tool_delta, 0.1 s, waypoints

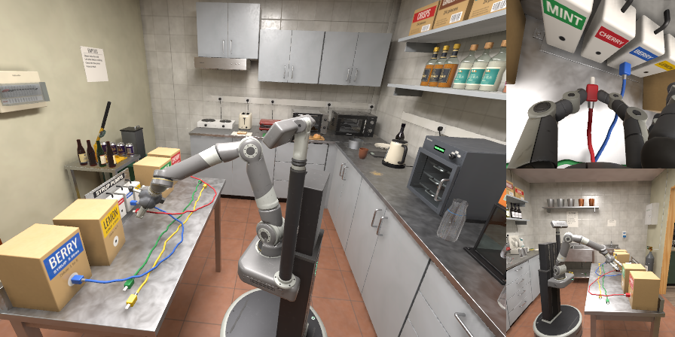R -530 655 1014, -58 76 28, -2 -36 93, 14, tips 0 -18 174, 30 126 155, 0 20 177, -30 126 155. Base. Camera 736, 2 37 93, 100 -4 0

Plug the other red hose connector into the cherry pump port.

R526505530495502505486t500532482m500446464r500500500 B501500501
